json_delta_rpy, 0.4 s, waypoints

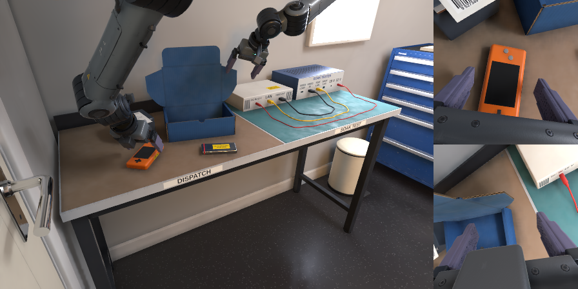R 325 -77 208, 57 16 -81, -11 -96 -27, 94. L 184 316 47, 50 -32 -80, -53 -85 0, 94. Base. Camera -559 354 434, 82 -31 -48, -36 -93 -1

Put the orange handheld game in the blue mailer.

{"right": {"position": {"x": -0.4, "y": 0.3, "z": -0.1}}, "left": {"position": {"x": 3.6, "y": -1.6, "z": -23.7}, "rotation": {"roll": 0.1, "pitch": 0.1, "yaw": 0.0}, "grip": 0.64}, "base": {"forward": -0.1, "left": 0.0, "turn_left": 0.0}}
